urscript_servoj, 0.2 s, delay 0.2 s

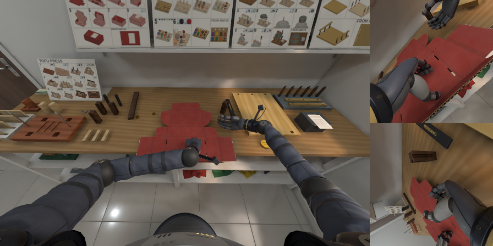R joints 31 37 -31 66 109 -47 65, 653 -213 938, 26 96 11, 59 -7 -81, 44, tips 15 18 124, 21 76 125, 4 77 125, -12 77 122, -27 79 109. L joints 43 15 -81 103 2 -79 70, 471 -59 857, 14 -2 -99, -96 25 -14, 62, tips 15 -8 124, 21 -85 125, 4 -84 125, -12 -86 122, -27 -88 109. Torso joints 761. Base. Head 0 48. Camera 128 1 1471, 67 0 -74, 0 -100 0
servoj([0.5475, 0.6490, -0.5405, 1.1559, 1.8992, -0.8120, 1.1395]) # right
rq_move(138) # right
set_thumb([0.015, 0.018, 0.124]) # right
set_index([0.021, 0.076, 0.125]) # right
set_middle([0.004, 0.077, 0.125]) # right
set_ring([-0.012, 0.077, 0.122]) # right
set_little([-0.027, 0.079, 0.109]) # right
servoj([0.7425, 0.2540, -1.4089, 1.7890, 0.0414, -1.3756, 1.2207]) # left
rq_move(90) # left
set_thumb([0.015, -0.008, 0.124]) # left
set_index([0.021, -0.085, 0.125]) # left
set_middle([0.004, -0.084, 0.125]) # left
set_ring([-0.012, -0.086, 0.122]) # left
set_little([-0.027, -0.088, 0.109]) # left
set_torso([0.761])
set_base([0.000, 0.000, 0.0000])
set_head([0.0021, 0.8390])

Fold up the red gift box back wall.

servoj([0.5827, 0.6127, -0.6023, 1.1139, 1.8656, -0.7246, 1.5155]) # right
set_thumb([0.015, 0.017, 0.124]) # right
set_ring([-0.012, 0.078, 0.122]) # right
servoj([0.6780, 0.2652, -1.4995, 1.7986, -0.2758, -1.3557, 1.3266]) # left
set_thumb([0.016, -0.009, 0.124]) # left
set_index([0.022, -0.086, 0.125]) # left
set_middle([0.004, -0.086, 0.126]) # left
set_little([-0.027, -0.089, 0.109]) # left
set_base([0.000, 0.000, 0.0002])
set_head([0.0047, 0.8385])
